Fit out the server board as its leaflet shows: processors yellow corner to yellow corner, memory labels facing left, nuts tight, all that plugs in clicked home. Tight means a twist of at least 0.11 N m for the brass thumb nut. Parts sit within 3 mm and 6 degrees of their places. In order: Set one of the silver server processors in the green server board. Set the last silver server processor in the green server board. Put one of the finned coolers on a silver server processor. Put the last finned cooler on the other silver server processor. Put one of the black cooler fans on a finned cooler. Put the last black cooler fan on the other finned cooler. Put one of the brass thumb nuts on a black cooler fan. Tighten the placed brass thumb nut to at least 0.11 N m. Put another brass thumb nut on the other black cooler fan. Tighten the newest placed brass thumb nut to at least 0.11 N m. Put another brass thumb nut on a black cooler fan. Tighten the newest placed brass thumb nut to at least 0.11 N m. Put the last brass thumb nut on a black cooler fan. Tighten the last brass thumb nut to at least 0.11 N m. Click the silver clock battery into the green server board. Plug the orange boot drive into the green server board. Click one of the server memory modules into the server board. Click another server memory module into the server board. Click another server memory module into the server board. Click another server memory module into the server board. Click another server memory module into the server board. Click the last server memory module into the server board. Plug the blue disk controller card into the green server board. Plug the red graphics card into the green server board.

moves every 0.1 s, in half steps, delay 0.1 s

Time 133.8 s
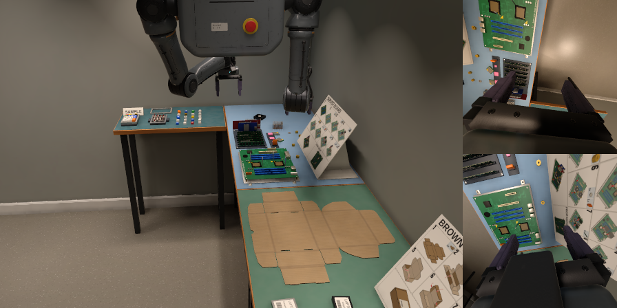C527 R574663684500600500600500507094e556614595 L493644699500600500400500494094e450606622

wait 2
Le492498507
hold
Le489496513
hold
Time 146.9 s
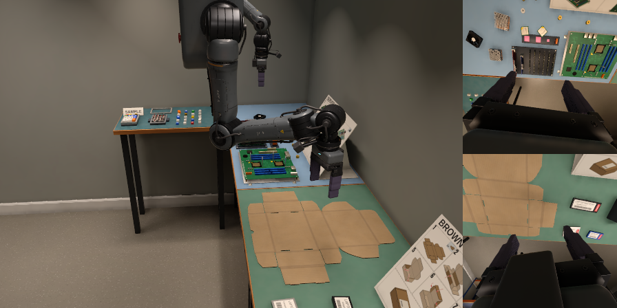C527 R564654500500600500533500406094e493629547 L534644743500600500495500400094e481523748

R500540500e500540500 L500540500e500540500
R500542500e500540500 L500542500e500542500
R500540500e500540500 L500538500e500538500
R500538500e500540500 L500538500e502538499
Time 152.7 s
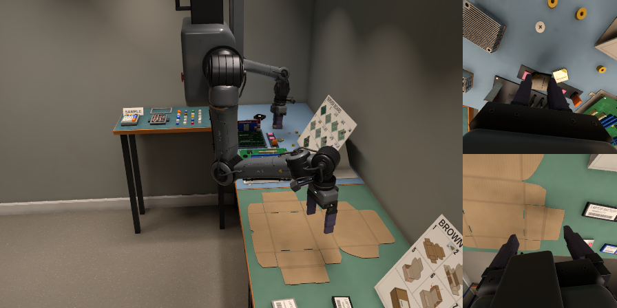C527 R564684500500600500533500406094e493660546 L559708754492600500535503407033e499614740

L492478396501458497500e485466518
L491480394502458499500e496480509
L493480393502456499500e502490503
L494480395501456497500e511488503
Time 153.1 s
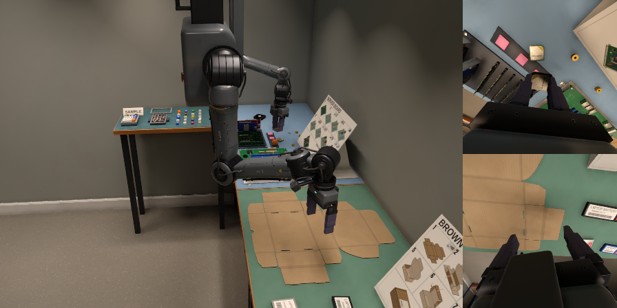C527 R564684500500600500533500406094e493660546 L557703730494600501563504423033e495607744

L493478397501456497500e519488501
L493478397501456497500e528492497
L494478395501456497500e537496492
L494478395499458498500e546498487
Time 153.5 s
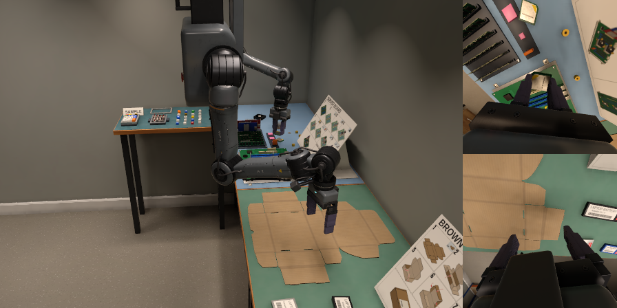C527 R564684500500600500533500406094e493660546 L555698707497600500585503448033e499605744

L494478395499458498500e555496484
L493480397502456499500e562500480
L492480396502456499500e572502469
L492484396499456498500e577498462
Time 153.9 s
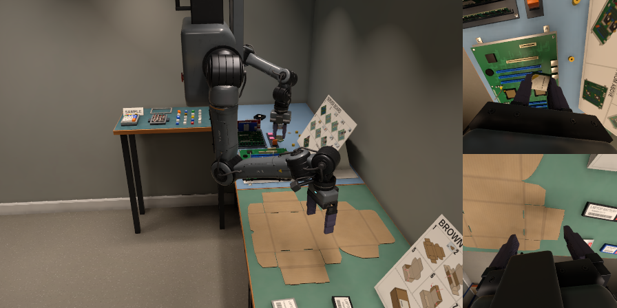C527 R564684500500600500533500406094e493660546 L554693684499600500597501478033e510605740

L495512405499460498500e576502456
L495544420500466500500e571508451
L496572449500478500500e544520460
L499588482e513532474
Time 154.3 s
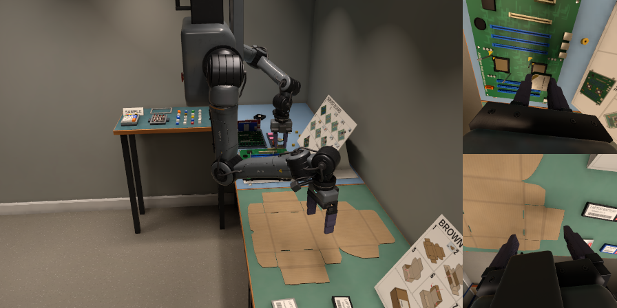C527 R564684500500600500533500406094e493660546 L553699664499600500600501505033e527605730

L499574498499498498500
L500548500
L501526502
L501514502e492512498
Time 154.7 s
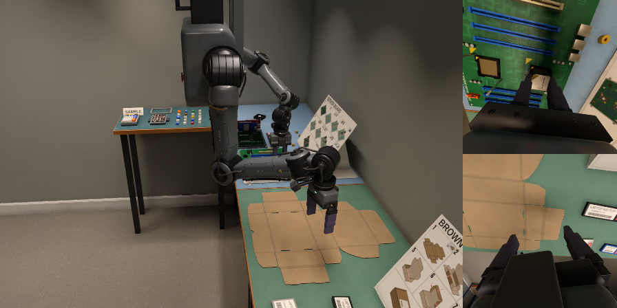C527 R564684500500600500533500406094e493660546 L553713663500600500600500507033e528612726

hold
hold
hold
L500506500
L498512501
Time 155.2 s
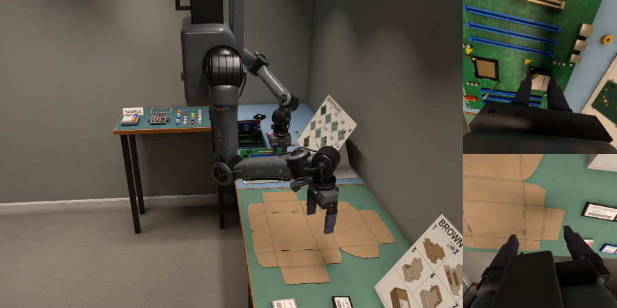C527 R564684500500600500533500406094e493660546 L553714664500600500600500507033e528613726

L498514501
L498512501
L500508500
hold
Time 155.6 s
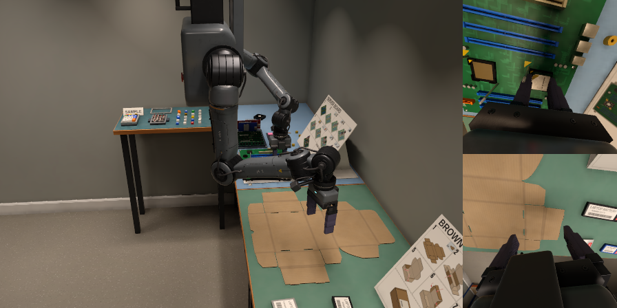C527 R564684500500600500533500406094e493660546 L552717664500600500600500507033e527614726

L500500500
hold
L500500500500500500510
L500500500500500500509
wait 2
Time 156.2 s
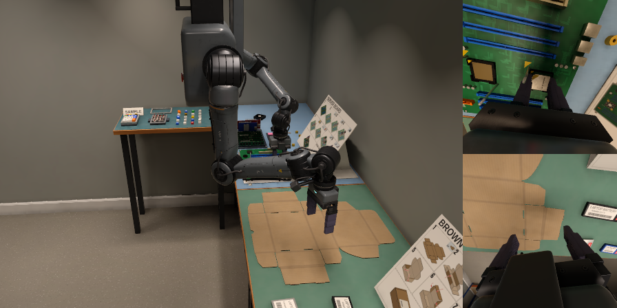C527 R564684500500600500533500406094e493660546 L552717664500600500600500507033e527614725

hold
hold
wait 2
L500468500
L500432500
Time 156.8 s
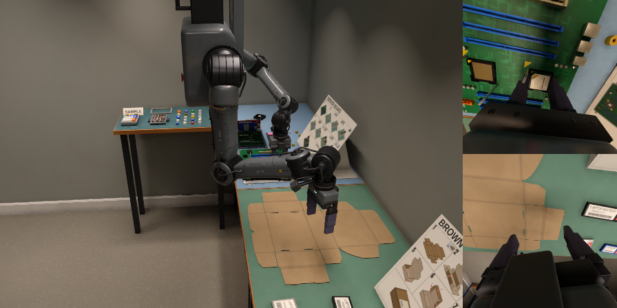C527 R564684500500600500533500406094e493660546 L552716664500600500600500507042e527614725

L500412507500498500500
L497408515500494500500e505444527
L491416536500484500500e490436538
L485428557501472502500e461448548
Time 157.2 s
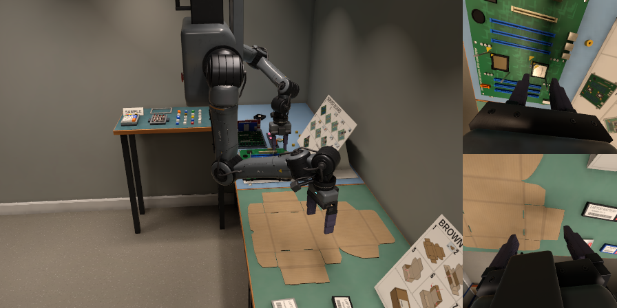C527 R564684500500600500533500406094e493660546 L551695667501600500599499513042e526602733

L477448576499464503500
L474464587499460503500
L476472593500458500500
L477472592500458500500
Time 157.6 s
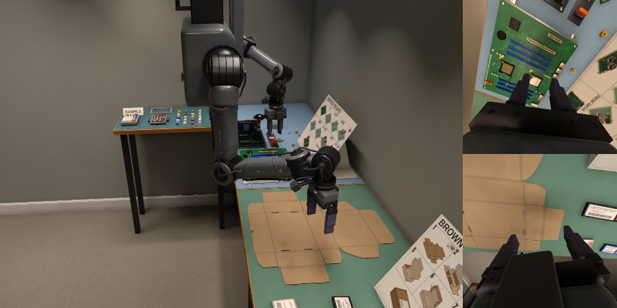C527 R564684500500600500533500406094e493660546 L547686683500600499593500538042e514595742

L475474591501458502500
L475474591500456500500
L476472593500456500500
L476472593500458500500
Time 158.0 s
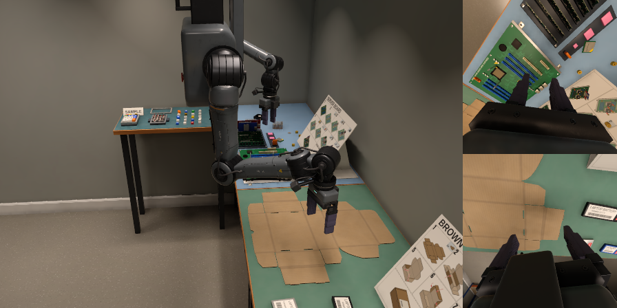C527 R564684500500600500533500406094e493660546 L541680704500600499575500566042e494585750

L476474593500458500500
L475474591501458502500
L475474589501458502500
L479474582502460499500
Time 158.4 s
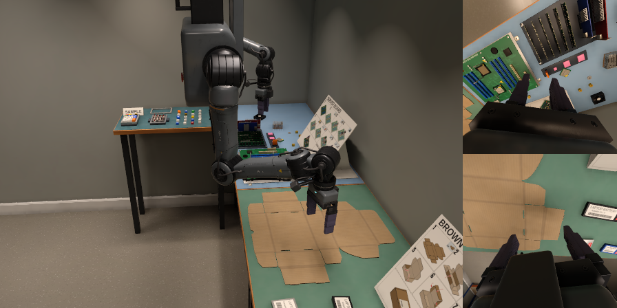C527 R564684500500600500533500406094e493660546 L535673727500600500546501589042e473575751

L483480566502470499500
L488488547500480500500
L494494525500488500500
hold
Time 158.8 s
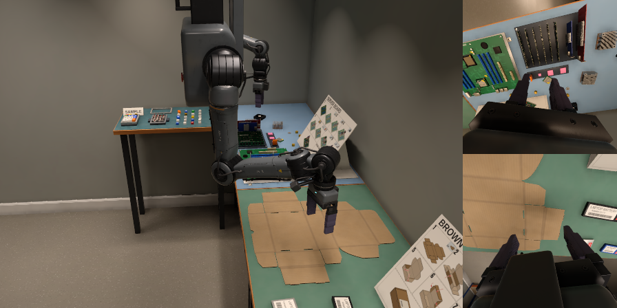C527 R564684500500600500533500406094e493660546 L532670737500600500531500595042e467572750

hold
hold
B496500497
B484499487
B469499474
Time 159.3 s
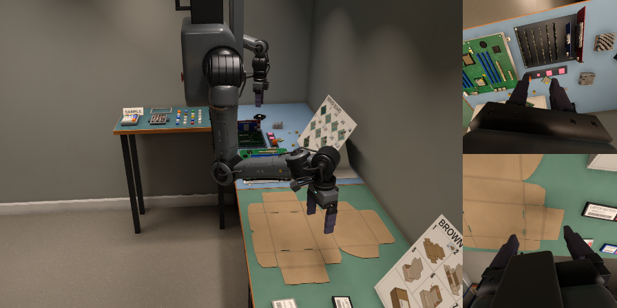C527 R564684499500600500532500405094e492660546 L533670737500600500530500595042e466571750

B456499464
B448499458
B447499457
B452499461
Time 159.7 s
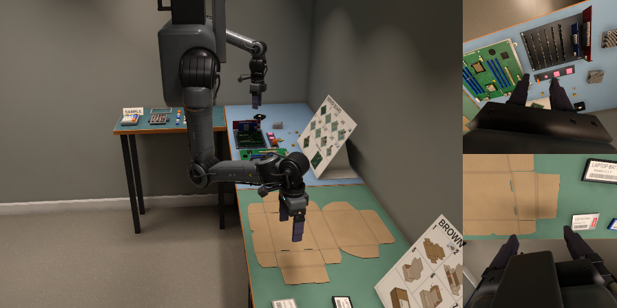C527 R535684489500600500523500403094e469660543 L528670729500600500540500592042e464571748

B463499470
B478499482
hold
hold
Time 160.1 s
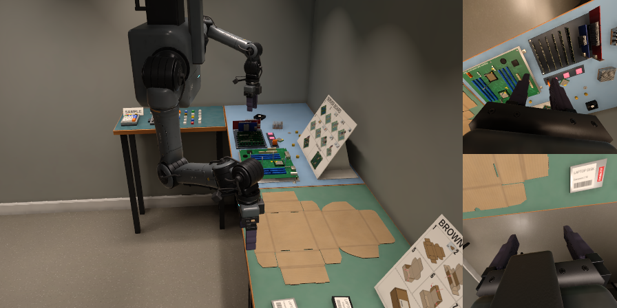C527 R506684483500600500513500401094e446660543 L522670722500600500548500588042e461571747

hold
hold
hold
hold
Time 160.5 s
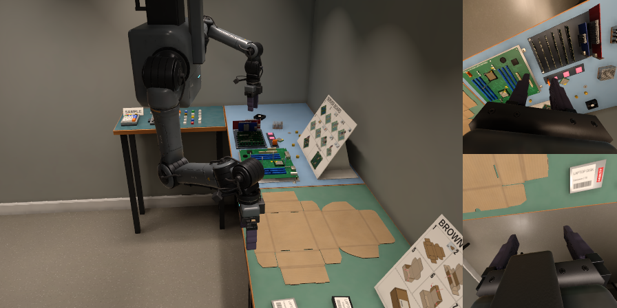C527 R508684483500600500514500401094e447660542 L523670722500600500548500588042e461571747

hold
hold
hold
R500508500e500508500 L500508500e500508500
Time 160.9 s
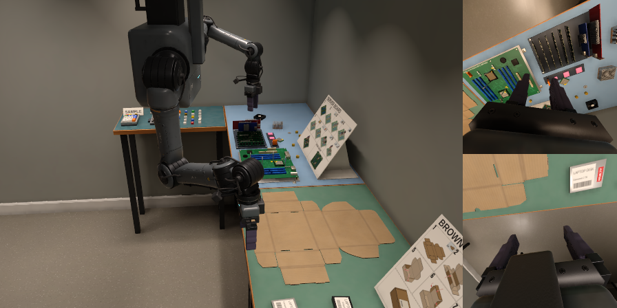C527 R507684483500600500514500401094e447660542 L523670722500600500548500588042e461571747

R500522500e500522500 L500522500e500522500
R500536500e500536500 L500536500e500536500
R500548500e498542501 L500548500e502542499
R500552500e497542502 L500550500e503544501
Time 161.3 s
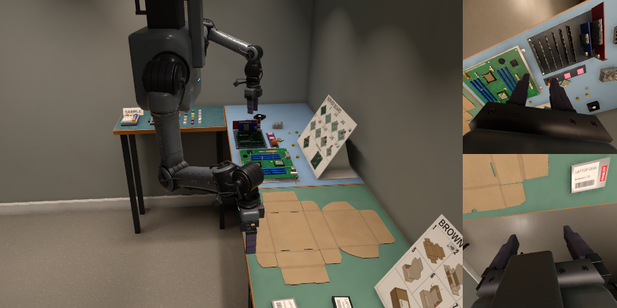C527 R508690483500600500514500401094e446667543 L523676722500600500548500588042e461578747

R500546500e498540501 L500546500e502542499
R500540500e500540500 L500540500e500540500
R500536500e502540499 L500536500e498540501
R500524500e503540498 L500526500e496536500
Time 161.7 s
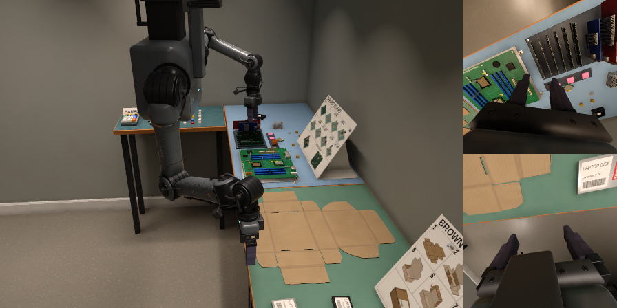C527 R508699483500600500514500401094e446674543 L523686722500600500548500588042e461585747

R500510500 Le496520500
hold
hold
hold
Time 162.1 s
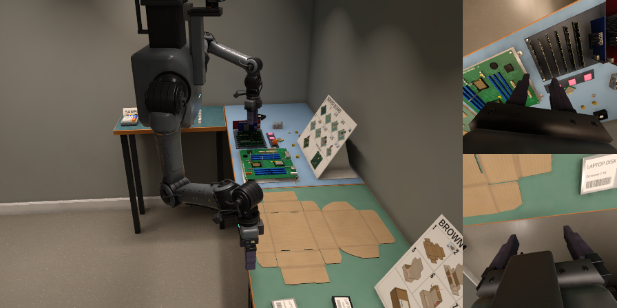C527 R507702483500600500513500401094e447679542 L523689722500600500548500588042e461590747

hold
L520516511500504500500
L546534524499506503503
L562542531499508503500
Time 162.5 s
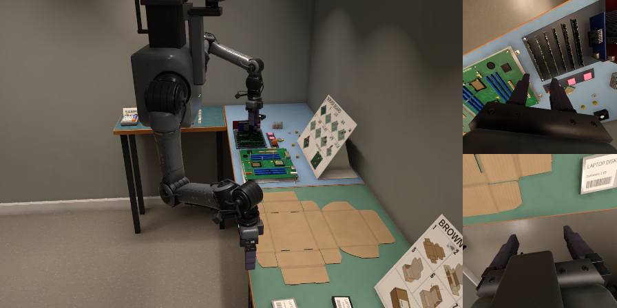C527 R507703483500600500514500401094e447679542 L526691724500600500550500587042e462591747

L569546534499510503500
L570548536499510503500
L570548536501510502500
L570548536501510502500
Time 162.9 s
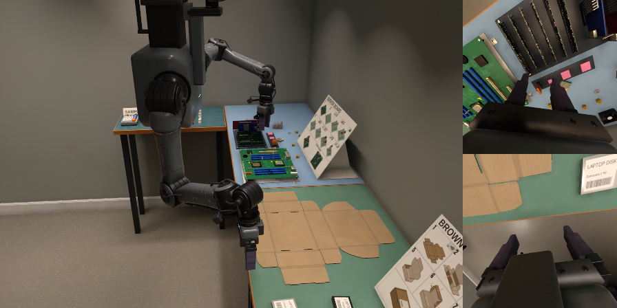C527 R507703483500600500514500401094e447679542 L541702732497600499556502583045e477599745

L568548537502510503503
L567546535501510502500
L563544533499510503500
L550534526501508502500e561524462
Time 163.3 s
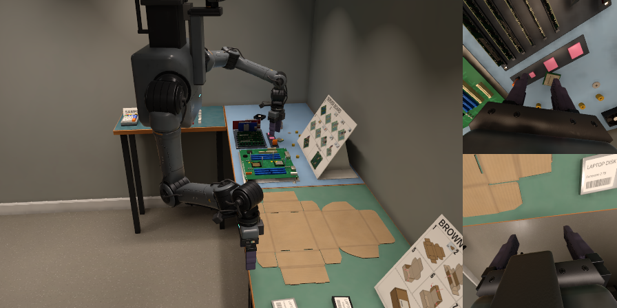C527 R508703483500600500514500401094e447679542 L556712739495600499562504578048e493608739

L535522516
L518510510500502500500
hold
hold
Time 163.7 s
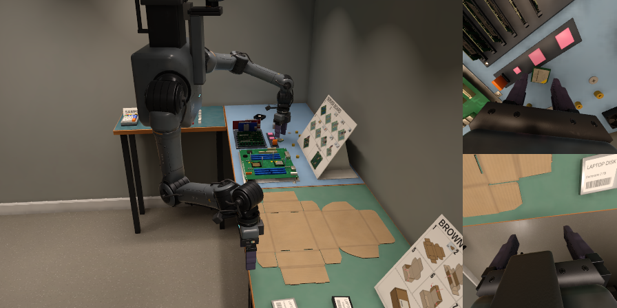C527 R507703483500600500514500401094e447679542 L562716743494600499564505576048e503612732

hold
L498516501
L497530502501500502500
L497532499
L499524498
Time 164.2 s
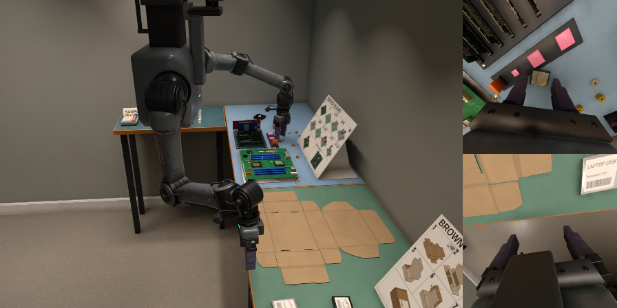C527 R507703483500600500514500401094e447679542 L562720743493600500564505576048e504614731

L498514501
hold
hold
L502498499502502499480
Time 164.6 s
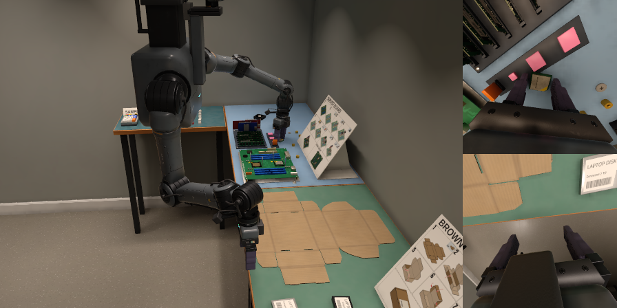C527 R507703483500600500514500401094e447679542 L561723743493600500564505576048e505616730

hold
L500500500500500500500
hold
hold
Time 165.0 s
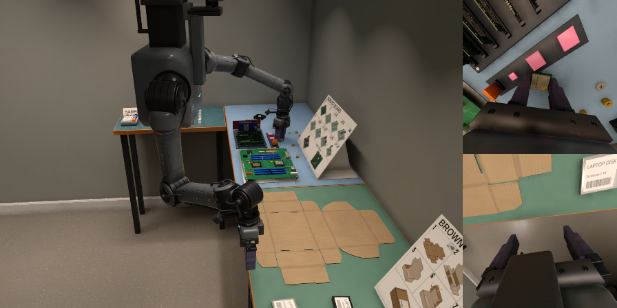C527 R507703483500600500514500401094e447679542 L562723743493600500565504576034e505616730

hold
L500500500500500500494
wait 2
L499466498500502500500
L496434493498508501500
L490432478497534499500
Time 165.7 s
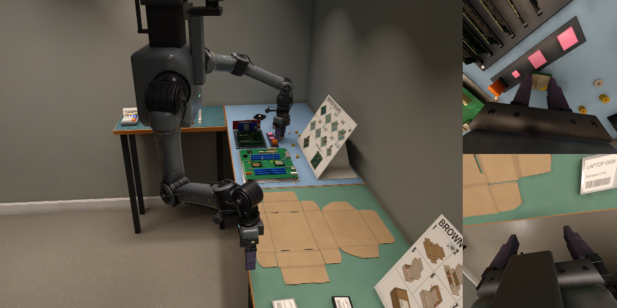C527 R507703482500600500513500401094e447679542 L562718742494600500566504575033e504614731

L480448458496560500500
L475468445496574500500
L473482442495578499500
L474486443495578499500
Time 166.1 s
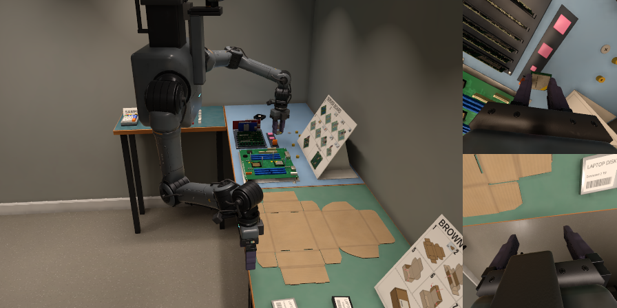C527 R507703482500600500513500401094e447679542 L557708733494600500593505537033e497607737

L475484445495578499500
L476486442495578499500
L476486442496580500500
L474486443497580499500
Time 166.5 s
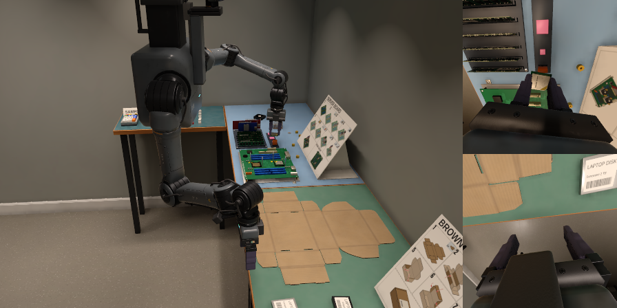C527 R507703483500600500514500401094e447679542 L551705720495600500597505477033e492605740

L474484443496578498500
L472486444496578498500e493490504
L474486443497578499500e503488501
L477486444497580499500e506492499
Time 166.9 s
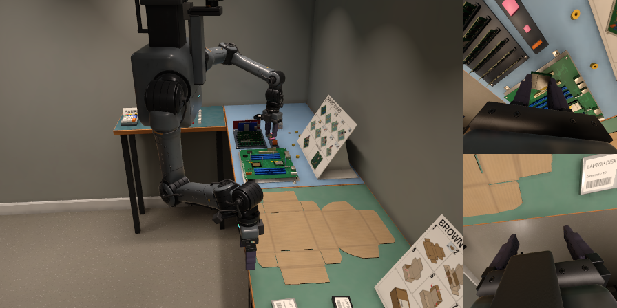C527 R507703483500600500514500401094e447679542 L545701708497600500567502426033e490603741

L474486443497580499500e503500498
L472486444497578499500
L474486443497578499500
L476486442497578499500
